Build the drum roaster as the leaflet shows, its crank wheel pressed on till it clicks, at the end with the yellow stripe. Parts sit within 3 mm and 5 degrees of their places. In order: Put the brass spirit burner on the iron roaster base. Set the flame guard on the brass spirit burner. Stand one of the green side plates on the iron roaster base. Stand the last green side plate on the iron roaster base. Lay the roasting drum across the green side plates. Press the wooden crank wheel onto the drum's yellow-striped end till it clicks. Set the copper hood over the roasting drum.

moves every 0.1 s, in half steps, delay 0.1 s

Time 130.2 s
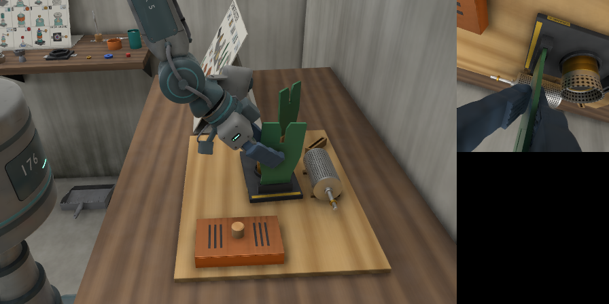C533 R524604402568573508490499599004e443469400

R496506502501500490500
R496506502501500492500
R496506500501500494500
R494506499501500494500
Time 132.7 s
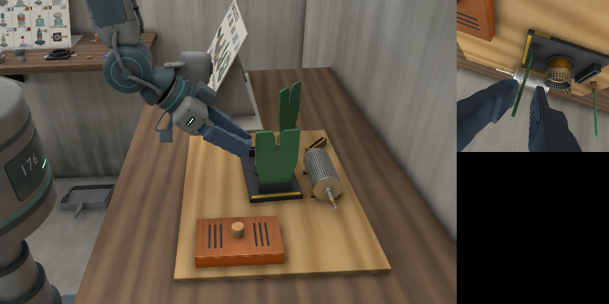C533 R506593404575565510487500599021e435460400

R473466572503472494500
R488476585503466494500
R505486590503464494500
R525498589504464493500
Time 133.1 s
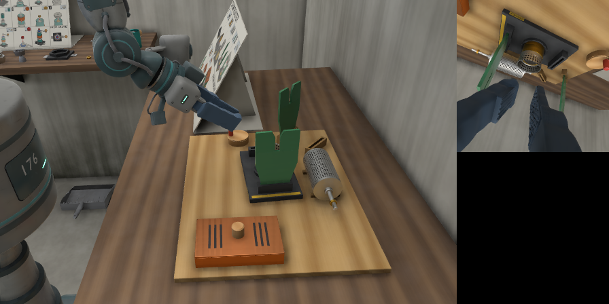C533 R502587419574563525468499595021e430455403

R538508584504462493500
R550516576504462493500
R556520569505462493500
R556522562505464493500
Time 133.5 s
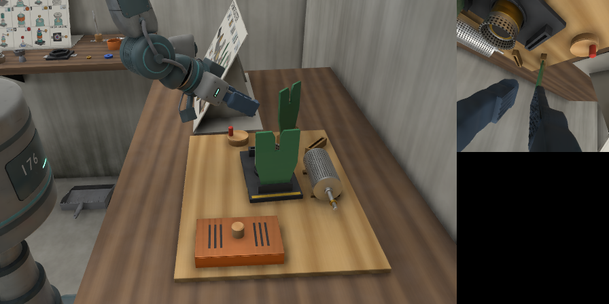C533 R511589435567559545445500583021e436460406

R553522556505466493500
R543518543504474493500
R528512531503482496500
R512504515501490498500
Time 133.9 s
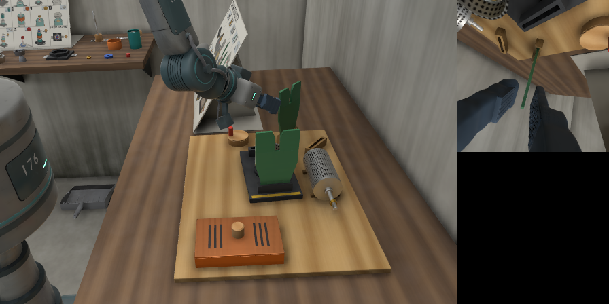C533 R522594446558555560428500569021e444471407

hold
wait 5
R499498498
hold
hold
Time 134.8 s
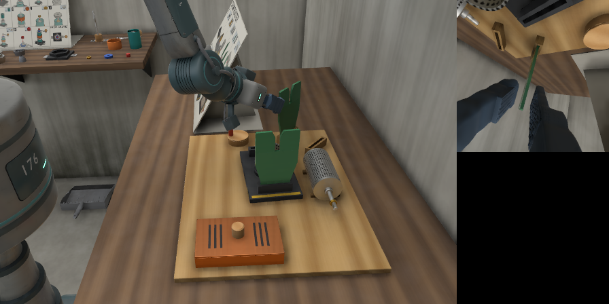C533 R523594447557554562426501567021e446473407

hold
R509506511
R520518523
R531528534
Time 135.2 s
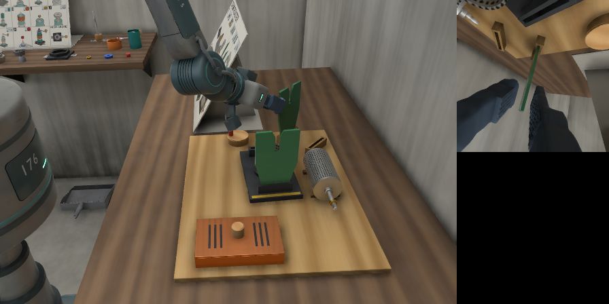C533 R524595448557554562426501567021e446474407

R535532536
R537532538
R535530534
R527522526499500498500
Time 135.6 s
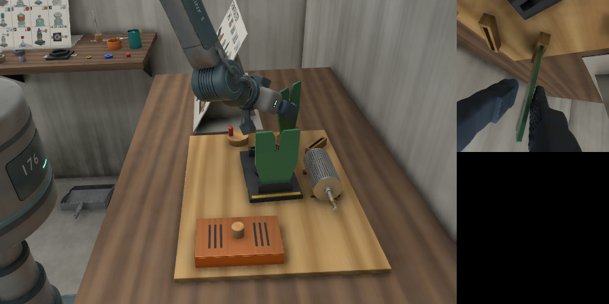C533 R532603456557554562426500567021e451482412

R518516514
R508506506
hold
hold
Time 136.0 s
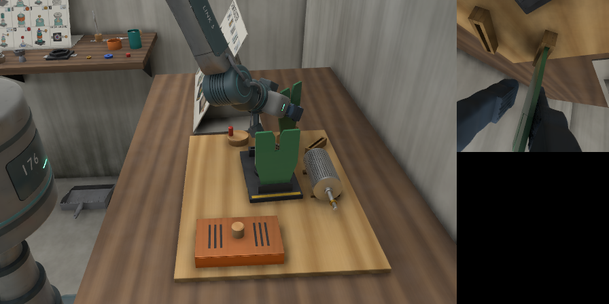C533 R536606459557554562426501567021e454487415

hold
R498496499500500500479
hold
hold
hold
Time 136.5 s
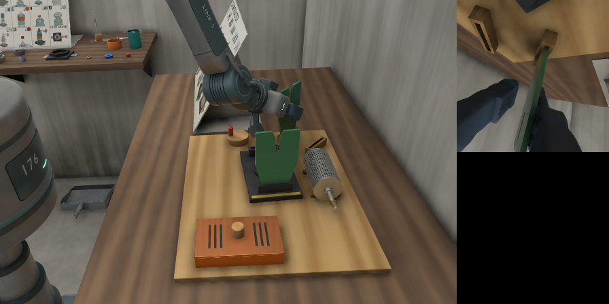C533 R536606459557554562426501567020e454487415

hold
hold
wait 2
R498478499
R498460499
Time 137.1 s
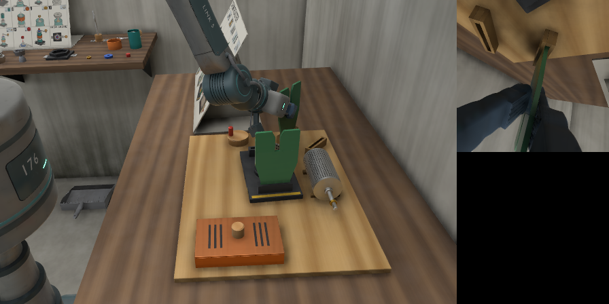C533 R536606459557554562426501567004e454487415

R497442498
R493440493
R485444478
R475456464500502500500
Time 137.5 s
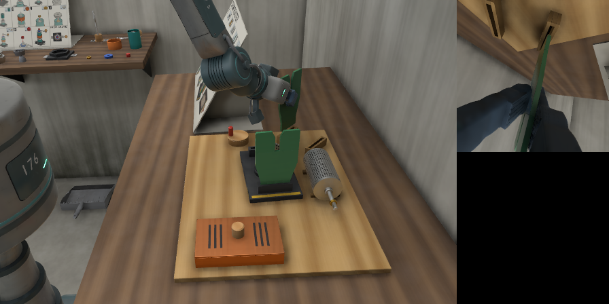C533 R536596459557554562426501567004e450479414

R472470455501512503500
R471482454504524506500
R475492461504532507500
R481496467503536508500
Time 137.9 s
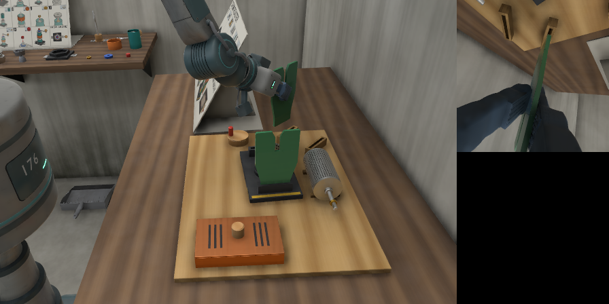C533 R530590450561555557432499573004e444471411

R484498471502538507500
R483498471502538507500
R483498472501538507500
R484498471503538509500
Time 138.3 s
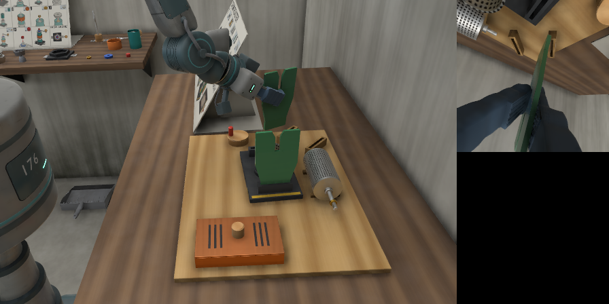C533 R527590444571557541454494589004e441466414

R483498472504536507500
R483498472504534507500
R482504473503528506500
R484510476500520503500
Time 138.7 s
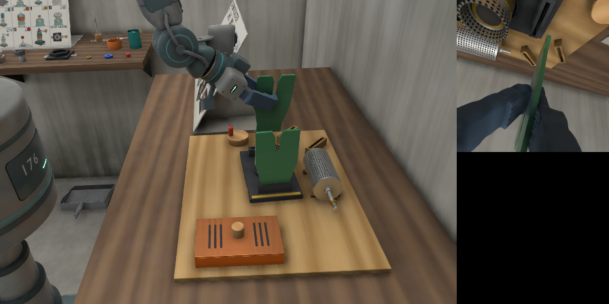C533 R524590438576561523479489597004e438463418

R488522483500510500500
R493528490
R497520494
R498504499500500500500
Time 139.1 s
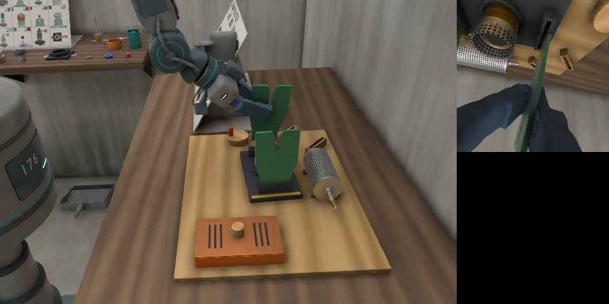C533 R522594434577561516489488599004e439465419

hold
hold
hold
R497500500
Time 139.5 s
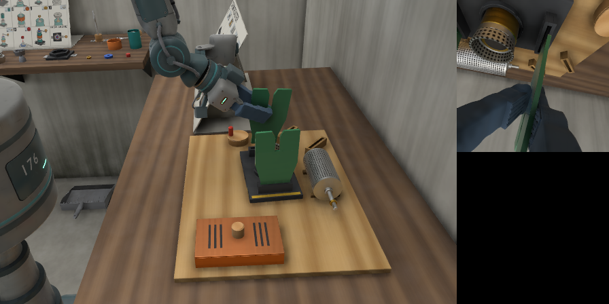C533 R522595434577562516489488599004e440466419

R496504499
R496506499
R499506499
R499504499
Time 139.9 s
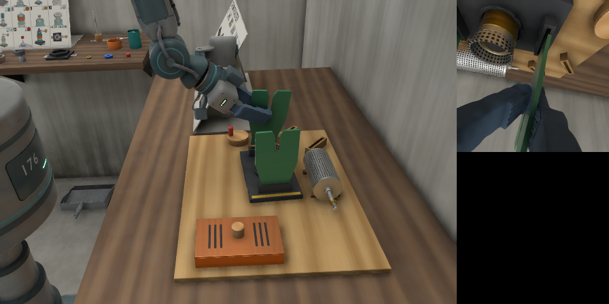C533 R521597434577562516489488599004e441467419

R498500496
R497498495
R498500493
R497500497499500502500
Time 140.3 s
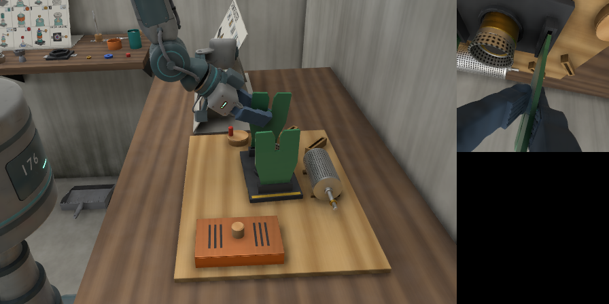C533 R522597434577561516489488599004e441468419

R497500500497500500500
R499500504492500500500
R499500507489500497500
R499498508487500497500
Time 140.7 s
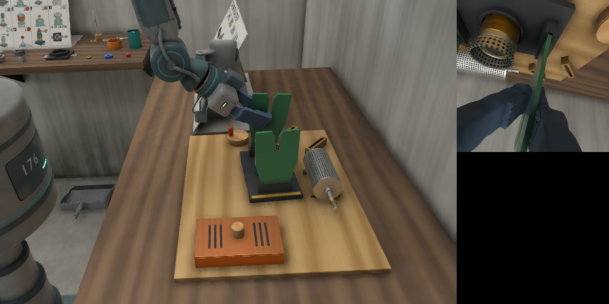C533 R522598434577562515489490599004e441468420

R500498507492500498500
R499500507492500497500
R497502503494500493500
R494504501497500492500
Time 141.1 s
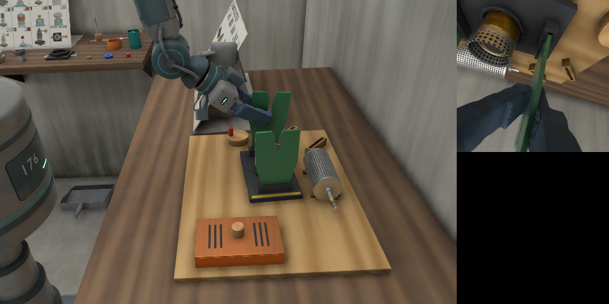C533 R522599436578562510489498599004e441469423

R494504500500500492500
R494504500501500492500
R494504500501500492500
R492506499500500494500
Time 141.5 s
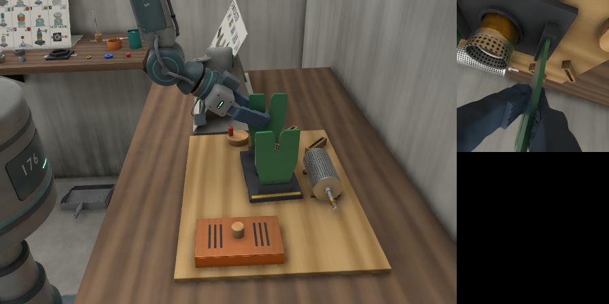C533 R521600436581558509489500599004e443471425

R492506499501500494500
R494506498
R496504500501500497500
hold
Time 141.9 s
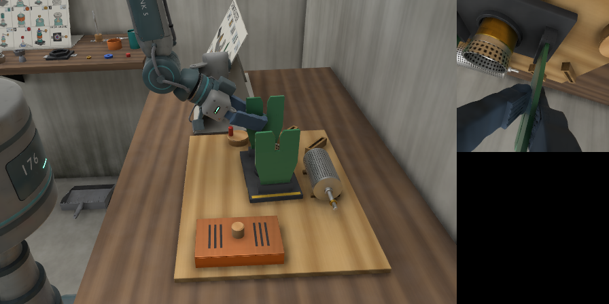C533 R520602436583554509489500599004e445474426

hold
hold
R498498500500500500515
hold
hold
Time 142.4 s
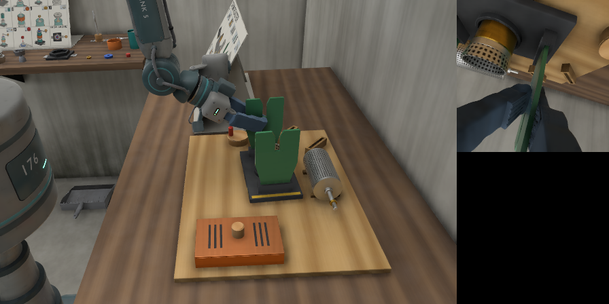C533 R520603436584554509489500599005e445475426

hold
hold
hold
hold
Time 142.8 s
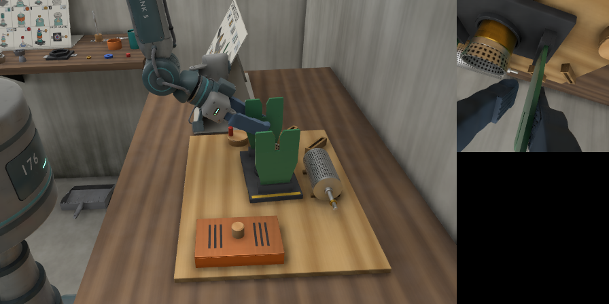C533 R520603436584554509489500599021e445475426

hold
R496496498
hold
R498498498
hold
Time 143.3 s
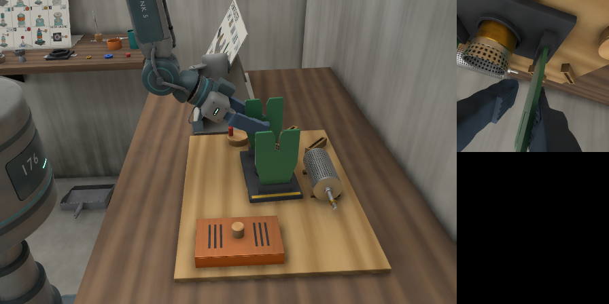C533 R520602436584554509489500599021e445475426

R498498498
R498496498500500500540
R494494501500500500540
R489492507500500500540
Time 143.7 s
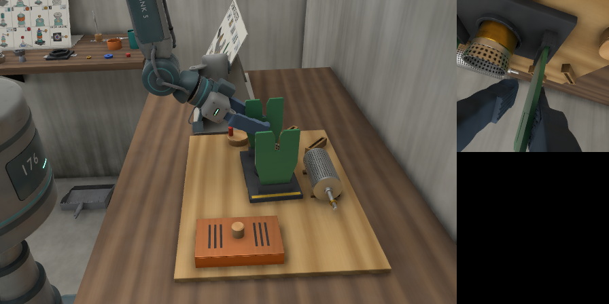C533 R520603436584554509489500599021e445475426

R473482508500500500539
R454468500
R432452493
R416440491498498500500
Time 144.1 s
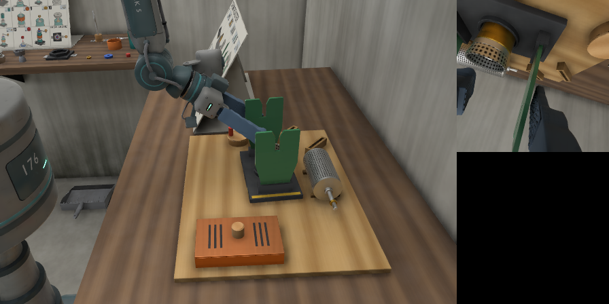C533 R515599437584554509489500599072e442471427

R416428492492492504500
R428418491485486510500
R455416490480482515500
R481422487476480516500
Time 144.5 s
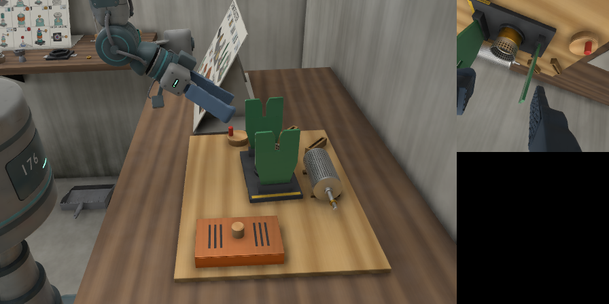C533 R498585435581557510484505599072e428455424

R512436482472478517500
R534450478473478517500
R551464476472478516500
R557476476475478517500
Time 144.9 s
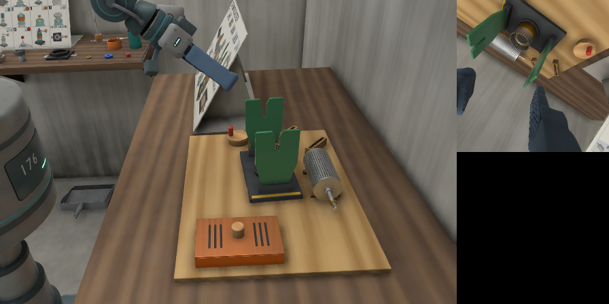C533 R499572432573568510468521592072e412442417

R557486477476476521500
R555494476477476522500
R550504475479476522500
R548512474480476521500
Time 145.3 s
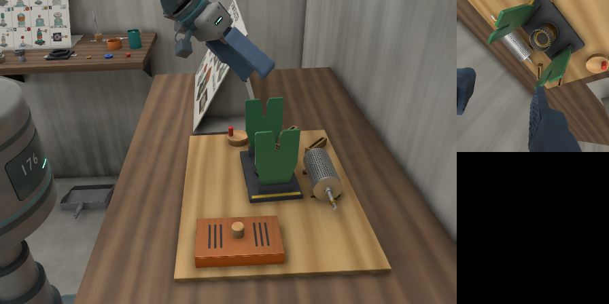C533 R512569427560579508449531580072e414443414

R544518476481476523500
R542524475484474525500
R536530476484474525500
R532534477486474525500
